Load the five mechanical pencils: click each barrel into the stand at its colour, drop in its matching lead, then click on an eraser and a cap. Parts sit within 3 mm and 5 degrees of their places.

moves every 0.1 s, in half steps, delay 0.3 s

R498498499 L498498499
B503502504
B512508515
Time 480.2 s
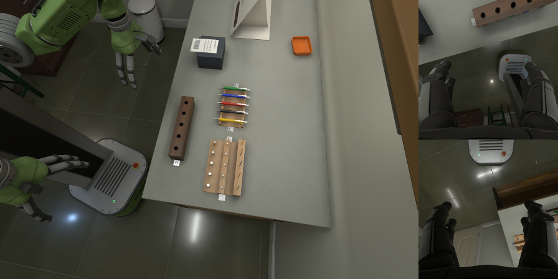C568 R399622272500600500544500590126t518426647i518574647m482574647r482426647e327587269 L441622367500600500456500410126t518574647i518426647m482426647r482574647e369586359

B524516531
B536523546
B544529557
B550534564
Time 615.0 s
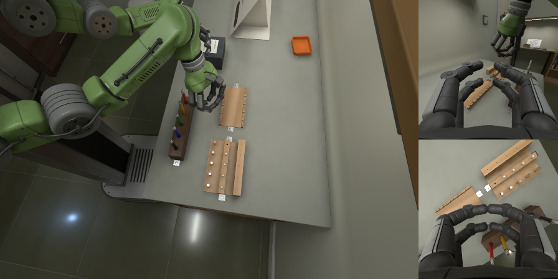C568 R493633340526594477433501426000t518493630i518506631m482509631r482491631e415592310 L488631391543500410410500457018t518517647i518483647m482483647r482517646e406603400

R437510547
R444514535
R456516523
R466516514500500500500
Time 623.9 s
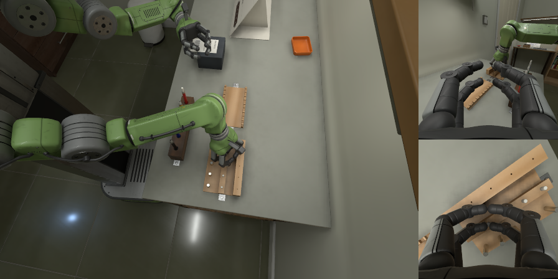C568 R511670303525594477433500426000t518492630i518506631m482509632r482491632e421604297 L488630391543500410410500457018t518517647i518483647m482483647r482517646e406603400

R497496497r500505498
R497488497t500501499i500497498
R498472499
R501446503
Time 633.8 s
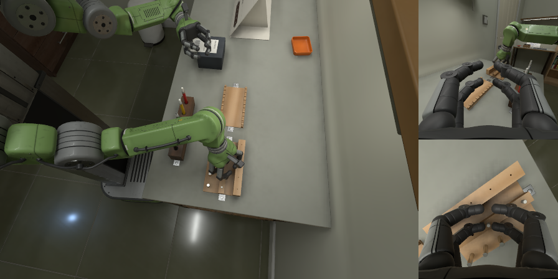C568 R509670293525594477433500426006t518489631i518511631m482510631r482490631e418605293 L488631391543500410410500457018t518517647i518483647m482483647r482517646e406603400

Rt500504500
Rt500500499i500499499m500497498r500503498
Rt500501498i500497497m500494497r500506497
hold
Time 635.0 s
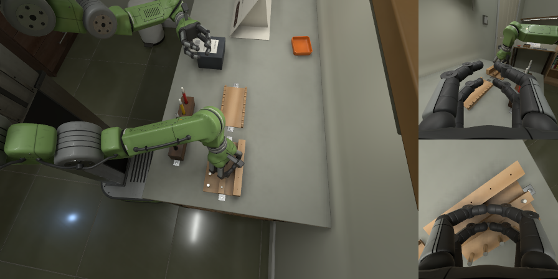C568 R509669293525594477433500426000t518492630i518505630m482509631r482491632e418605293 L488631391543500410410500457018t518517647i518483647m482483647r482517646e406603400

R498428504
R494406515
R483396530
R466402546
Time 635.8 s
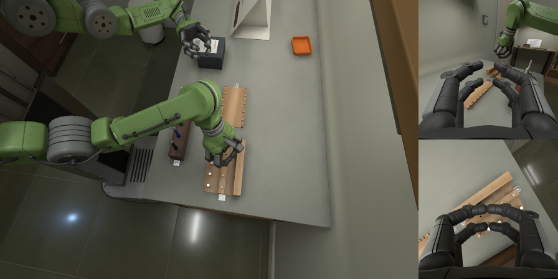C568 R505644300526594477433501426000t518492630i518505630m482509631r482491632e415599295 L488631391543500410410500457018t518517647i518483647m482483647r482517646e406603400

R417474580
R414488577
R417498569
R424508557
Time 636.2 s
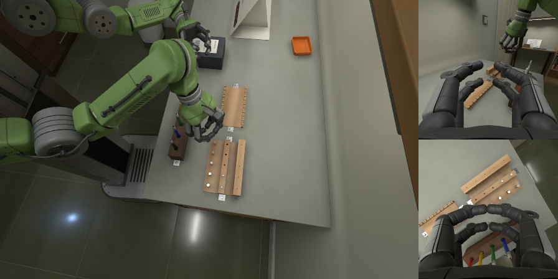C568 R490633316526594477433500426000t518492630i518505630m482509631r482491632e407598299 L488631391543500410410500457018t518517647i518483647m482483647r482517646e406603400

R434516544
R447520530
R461518516
R474514506
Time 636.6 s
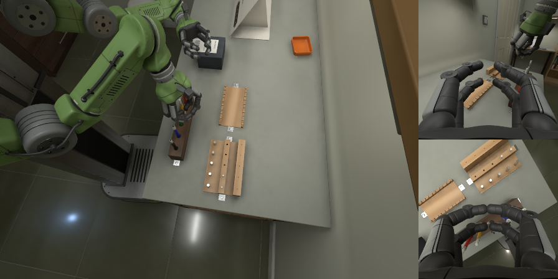C568 R475633330526594477433500426000t518492630i518505630m482509631r482491632e399598300 L488631391543500410410500457018t518517647i518483647m482483647r482517646e406603400

hold
hold
R498500499
hold
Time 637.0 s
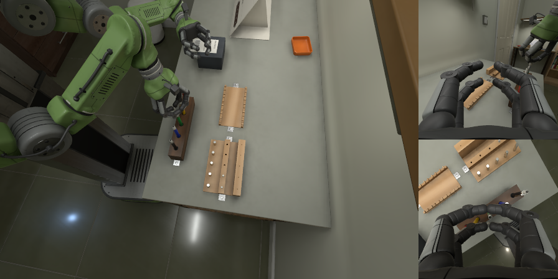C568 R468637333525594477433500426000t518492630i518505630m482509631r482491632e396600299 L488631391543500410410500457018t518517647i518483647m482483647r482517646e406603400

hold
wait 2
R500500494
R505502489
R505504487
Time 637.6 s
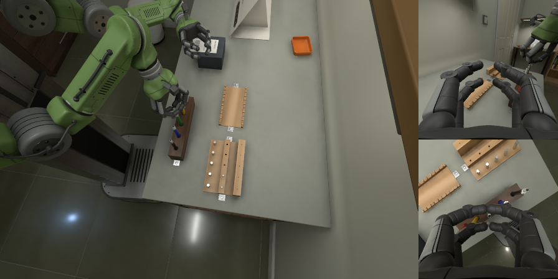C568 R468637333525594477433500426000t518492630i518505630m482509631r482491632e396600299 L488631391543500410410500457018t518517647i518483647m482483647r482517646e406603400

R505504489
R503504493
R502504494
R499504497
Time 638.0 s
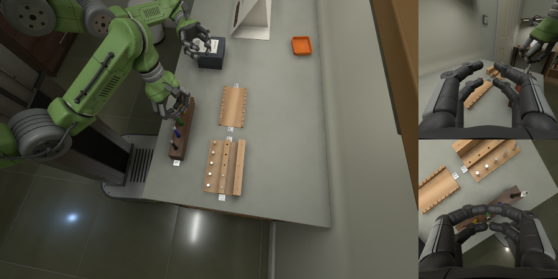C568 R469638331525594477433500426000t518492630i518505630m482509631r482491632e396600298 L488631391543500410410499457018t518517647i518483647m482483647r482517646e406603400

R497504497
R496504498
R499504497
R498504499
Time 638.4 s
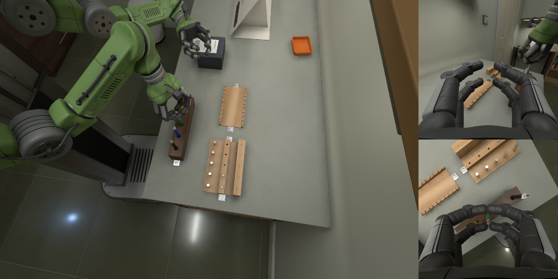C568 R469639331525594477433500426000t518492630i518505630m482509631r482491632e396601298 L488631391543500410410500457018t518517647i518483647m482483647r482517646e406603400

R498504499
R498502499
hold
hold
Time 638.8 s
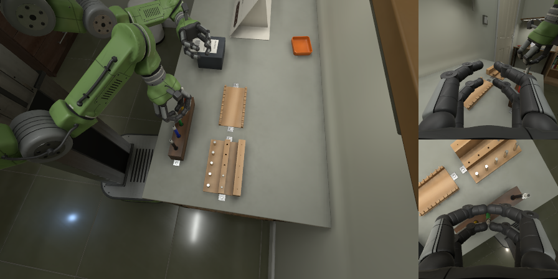C568 R469640331525594477433500426000t518492630i518505630m482509631r482491632e396601298 L488631391543500410410500457018t518517647i518483647m482483647r482517646e406603400

hold
Rm500495497
Rt500498500i500501499m500498498r500502498
Rt500495500i500506500m500503499r500497499
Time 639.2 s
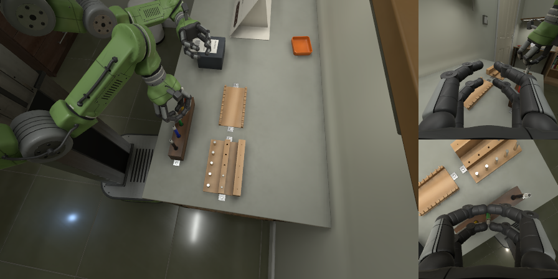C568 R469640331525594477433500426000t518492630i518505630m482509631r482491632e396601298 L488631391543500410410500457018t518517647i518483647m482483647r482517646e406603400

Rt500494500i500509500m500505499r500495499
Rm500505500r500494500
Rr500497500
hold
hold
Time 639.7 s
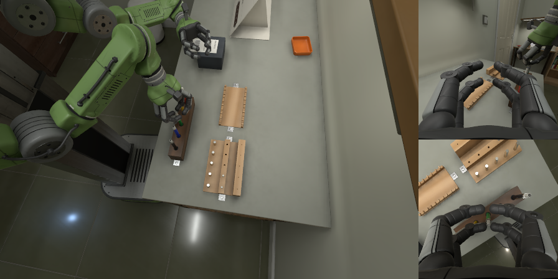C568 R469640331525594477433500426010t518486630i518512630m482513630r482487631e396601298 L488631391543500410410500457018t518517647i518483647m482483647r482517646e406603400

R499498497504500502500
R499496497511500511500
R498494495518500518500
R495496491523500523500
R490500487522500524500
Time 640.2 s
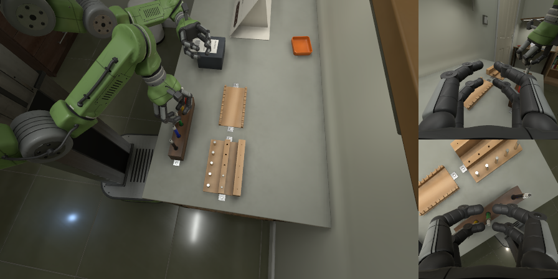C568 R469640331522595480433500426013t518486630i518514630m482514631r482486631e397601298 L488631391543500410410500457018t518517647i518483647m482483647r482517646e406603400

R489502485522500524500
R491506485519500521500
R493514491
R497518497
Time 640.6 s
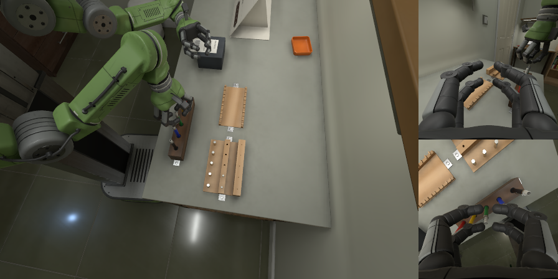C568 R468640330506600495433500426013t518486630i518514630m482514631r482486631e400599296 L488631391543500410410500457018t518517647i518483647m482483647r482517646e406603400

R500520500500500500500
R498522499r500498502
Rr500496505
hold
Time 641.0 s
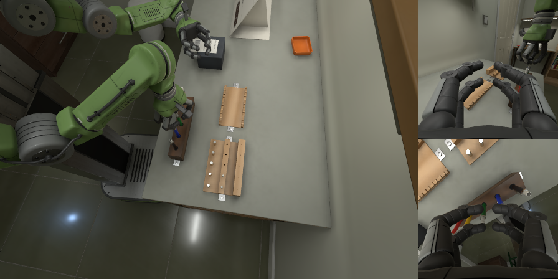C568 R467642329501600500433501426013t518486630i518514630m482514631r482489627e401600295 L488630391543500410410500457018t518517647i518483647m482483647r482517646e406603400

Rr500494508
Rr500493509
Rr500492510
R495514496r500490510
R495508496r500489511
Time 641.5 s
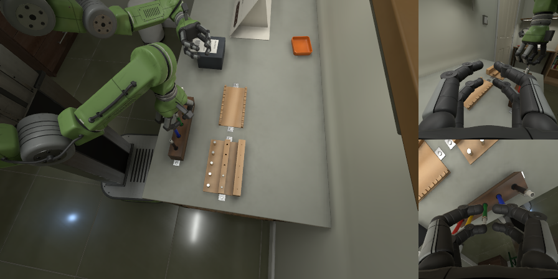C568 R468643329501600501433501426013t518486630i518514630m482514631r482490626e401600295 L488631391543500410410500457018t518517647i518483647m482483647r482517646e406603400

R495490496r500488511
R507478488r500488510
R536476471494500498500r500490507
R560480449492500492500r500494503
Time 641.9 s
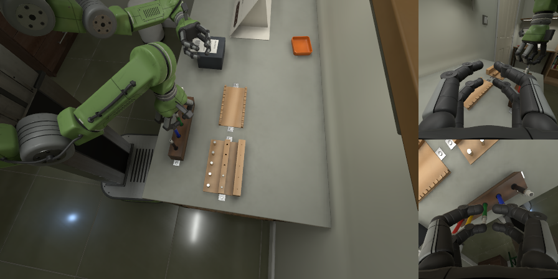C568 R467641329501600501433501426013t518486630i518514630m482514631r482487631e401600295 L488631391543500410410500457018t518517647i518483647m482483647r482517646e406603400

R571488428489500489500r500505496
R571500413488500486500r500508494
R569512407488500486500r500507494
R567522407486500486500
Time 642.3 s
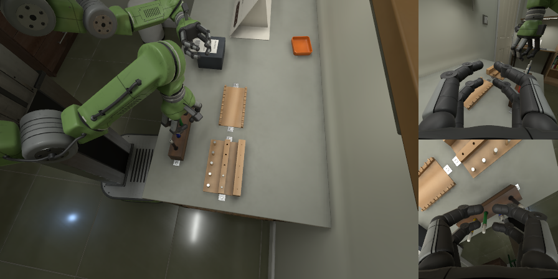C568 R478638320504600496433500426013t518486630i518514630m482514631r482479637e406597295 L488631391543500410410499457018t518517647i518483647m482483647r482517646e406603400

R564532408487500484500
R563542411487500484500
R558556418487500484500
R551566428487500484500
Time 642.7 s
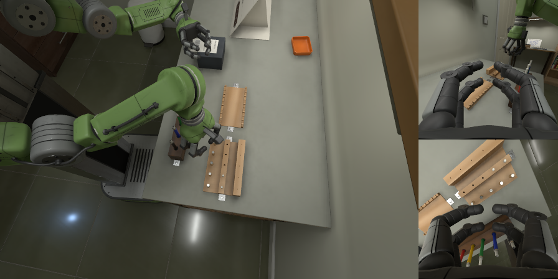C568 R493642301512599488433500426013t518486630i518514630m482514631r482486631e412599292 L488630391543500410410500457018t518517647i518483647m482483647r482517646e406603400

R541574443488500486500
R532574459492500488500
R523570477494500489500
R513560490495500491500
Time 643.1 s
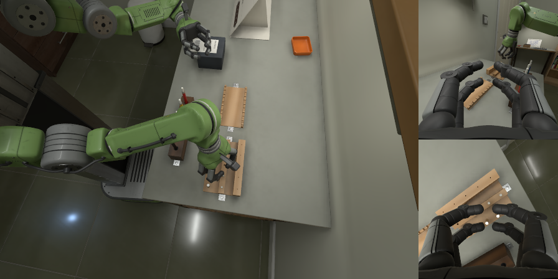C568 R504655286521596480433499426013t518486630i518514630m482514631r482486631e415603290 L488631391543500410410500457018t518517647i518483647m482483647r482517646e406603400

R503546497
R498528499
R496514500
R498504499
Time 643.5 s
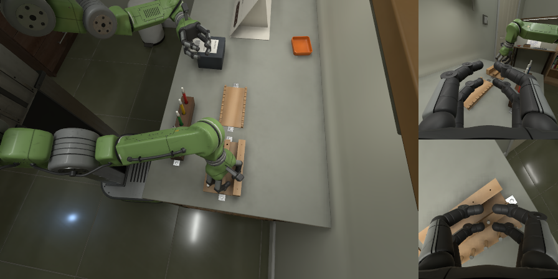C568 R508667283525594477433500426013t518486630i518514630m482514631r482486631e415606289 L488631391543500410410500457018t518517647i518483647m482483647r482517646e406603400

hold
hold
hold
Rt500503501i500496501m500495500r500505500
Rt500504501
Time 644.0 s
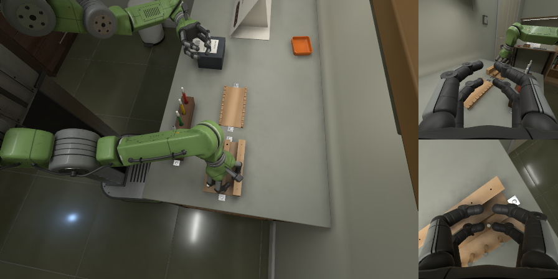C568 R508669283525594477433500426013t518486630i518514630m482514631r482486631e415607289 L488631391543500410410500457018t518517647i518483647m482483647r482517646e406603400

Rt500504500i500495500m500495500r500506499
Rt500504500i500494500m500495500r500506500
Rt500504500i500494500m500495500r500505500
Rt500504500i500495500m500500499r500500499
Rt500504500r500500499
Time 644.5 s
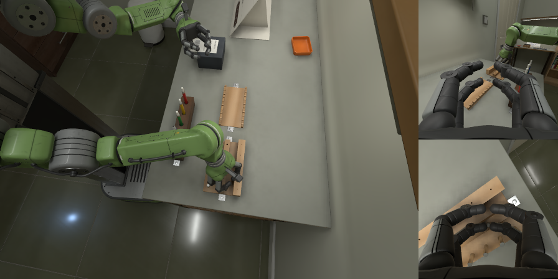C568 R508669283525594477433500426003t518490631i518509631m482509631r482491631e415607289 L488630391543500410410500457018t518517647i518483647m482483647r482517646e406603400

R498502499t500501498i500497497m500495497r500505497
hold
Rt500500498
hold
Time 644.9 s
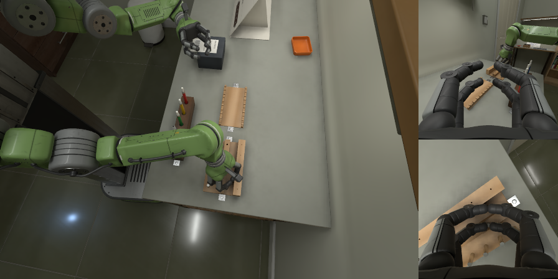C568 R508669283525594477433500426000t518493631i518506632m482509631r482491631e415607289 L488631391543500410410500457018t518517647i518483647m482483647r482517646e406603400

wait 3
R498496499
R498486499
R498464499
R500432504
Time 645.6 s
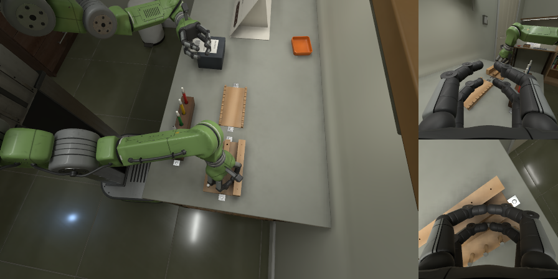C568 R508669283525594477433500426000t518492630i518505630m482509631r482491631e415607289 L488631391543500410410500457018t518517647i518483647m482483647r482517646e406603400

R497408512
R485396526
R470398542
R454410554
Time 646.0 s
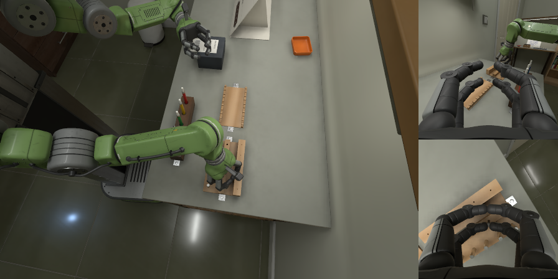C568 R508660284526594477433500426000t518492630i518505630m482509631r482492631e415605290 L488631391543500410410500457018t518517647i518483647m482483647r482517646e406603400

R440426566
R429442572
R421456575
R416470578
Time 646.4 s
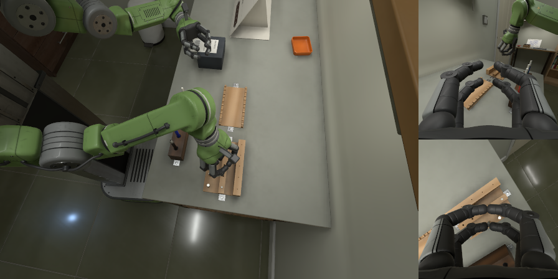C568 R501641293526594477433501426000t518492630i518505630m482509632r482492631e410601292 L488631391543500410410500457018t518517647i518483647m482483647r482517646e406603400

R415482575
R416496567
R422506557
R432514543
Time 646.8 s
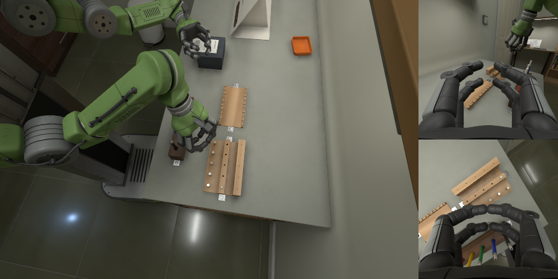C568 R485633309527594477433501426000t518492630i518505630m482509632r482492631e400600294 L488630391543500410410500457018t518517647i518483647m482483647r482517646e406603400

R445518529
R458520517
R470516509
hold
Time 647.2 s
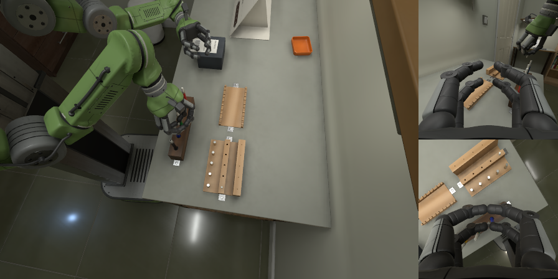C568 R470634319526594477433501426000t518492630i518505630m482509632r482492631e393601293 L488630391543500410410500457018t518517647i518483647m482483647r482517646e406603400

hold
hold
R498500499
hold
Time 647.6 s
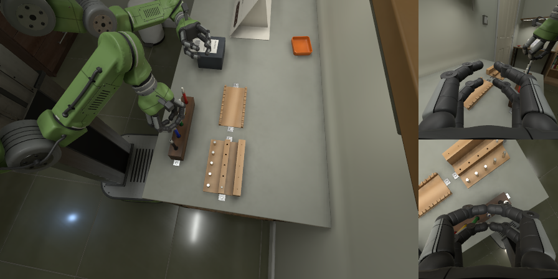C568 R466637321526594477433500426000t518492630i518505630m482509632r482492631e390602292 L488630391543500410410500457018t518517647i518483647m482483647r482517646e406603400

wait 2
R502500494
R506502490
R507504488
R505506489
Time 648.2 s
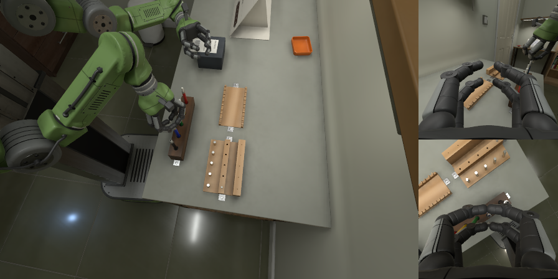C568 R466637321526594477433500426000t518492630i518505630m482509632r482492631e391602292 L488631391543500410410500457018t518517647i518483647m482483647r482517646e406603400

R503504493
R500504494
R499504497
R496504498
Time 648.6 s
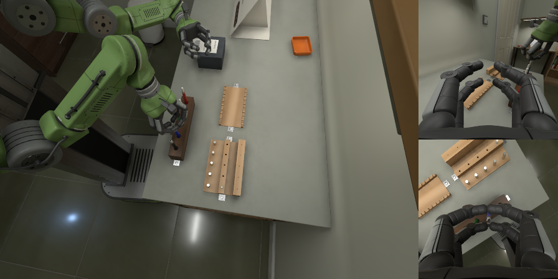C568 R467638320525594477433500426000t518492630i518505630m482509632r482492631e391602292 L488631391543500410410499457018t518517647i518483647m482483647r482517646e406603400

R498504499
R499504497
R499504497
R498504499
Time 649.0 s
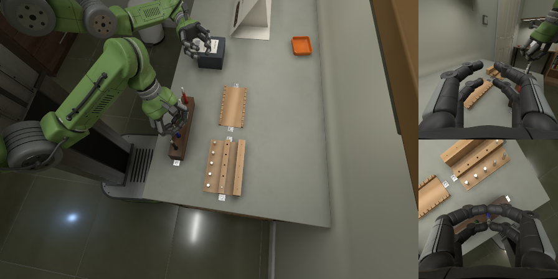C568 R467639319525594477433500426000t518492630i518505630m482509632r482492631e391603292 L488631391543500410410500457018t518517647i518483647m482483647r482517646e406603400

hold
hold
hold
hold
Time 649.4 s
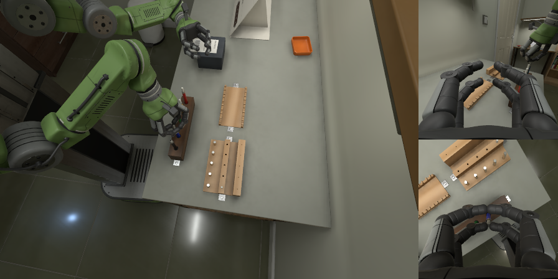C568 R468640319525594477433500426000t518492630i518505630m482509632r482492631e391603292 L488631391543500410410500457018t518517647i518483647m482483647r482517646e406603400

hold
Rt500498500i500503500m500499498r500500498
Rt500495501i500507501m500503499r500496499
Rt500494501i500508501m500505499r500495499
Rr500495500
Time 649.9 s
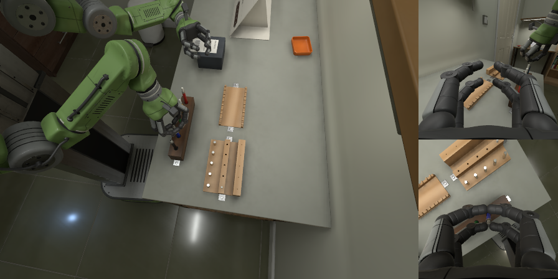C568 R468640319525594477433500426000t518492630i518505630m482509632r482491631e391603292 L488631391543500410410500457018t518517647i518483647m482483647r482517646e406603400

hold
hold
hold
R499498497505500504500
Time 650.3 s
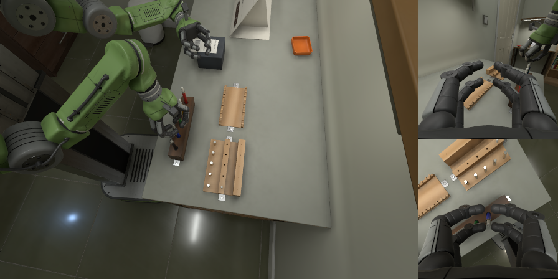C568 R468640319525594477433500426011t518486631i518513631m482513630r482487630e391603292 L488631391543500410410500457018t518517647i518483647m482483647r482517646e406603400

R499496497514500514500
R498496495519500521500
R496496490522500524500
R491500485522500524500
R487502484522500524500
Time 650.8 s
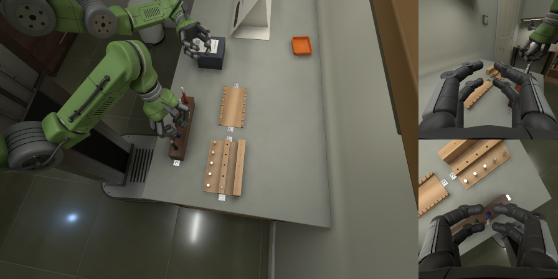C568 R467640319520596482433500426012t518486631i518514631m482514630r482486630e393602292 L488630391543500410410500457018t518517647i518483647m482483647r482517646e406603400

R488508486518500518500
R494514493
R499518497
R500520500
